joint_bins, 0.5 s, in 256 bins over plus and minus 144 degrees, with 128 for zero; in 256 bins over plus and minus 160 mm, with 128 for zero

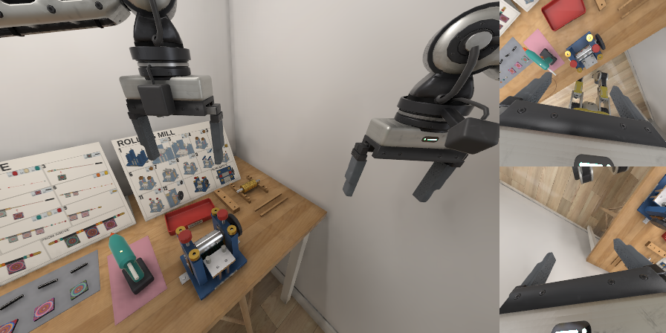R joints 122 50 -99 109 -65 98 -120, 386 -199 294, 0 0 -100, 0 100 0, 110. L joints 134 40 -103 103 -54 98 -118, 375 155 350, 0 0 -100, 0 -100 0, 110. Torso joints 391. Base. Head 7 32. Camera 131 11 486, 84 10 -53, 12 -99 0

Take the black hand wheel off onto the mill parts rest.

128 128 128 128 128 128 128 255 128 128 128 128 128 128 128 255 128 127 128 133 128 128
